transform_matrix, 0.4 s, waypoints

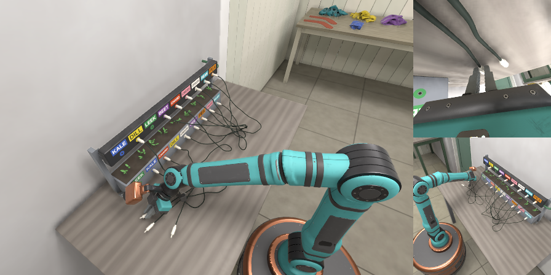R 565 446 21, 19 64 -74, -96 29 0, 12. Camera 128 497 833, 53 -45 -72, -66 -75 -2
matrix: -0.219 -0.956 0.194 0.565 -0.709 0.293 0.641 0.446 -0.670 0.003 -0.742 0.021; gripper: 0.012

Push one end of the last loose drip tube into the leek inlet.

matrix: -0.437 -0.806 0.398 0.556 -0.599 0.591 0.540 0.420 -0.671 -0.003 -0.742 0.071; gripper: 0.000
